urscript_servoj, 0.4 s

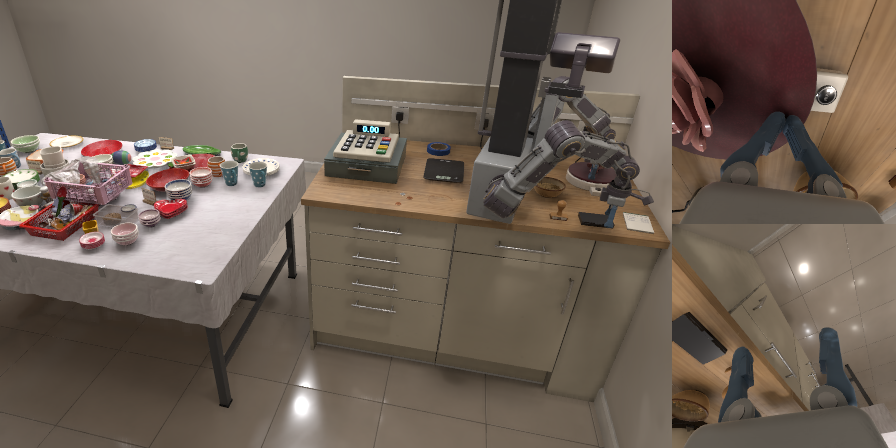R joints 154 2 42 101 34 -55 10, 363 -64 271, 0 0 -100, 0 -100 0, 72. L joints 164 20 -28 115 13 -41 -37, 307 422 200, 0 0 -100, 7 -100 0, 0. Torso joints 425. Base. Camera 181 -1668 1084, -38 76 -52, 89 45 0
servoj([2.6861, 0.0343, 0.7417, 1.7662, 0.5953, -0.9633, 0.1713]) # right
rq_move(0) # right
servoj([2.8705, 0.3500, -0.4912, 2.0013, 0.2192, -0.7168, -0.6457]) # left
rq_move(255) # left
set_torso([0.425])
set_base([0.000, 0.000, 0.0000])

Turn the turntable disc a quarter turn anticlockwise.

servoj([2.6887, 0.0353, 0.7418, 1.7668, 0.5959, -0.9659, 0.1707]) # right
servoj([2.8424, 0.3746, -0.4540, 1.9644, 0.2466, -0.7191, -0.5033]) # left
rq_move(253) # left
set_base([0.000, 0.000, -0.0002])
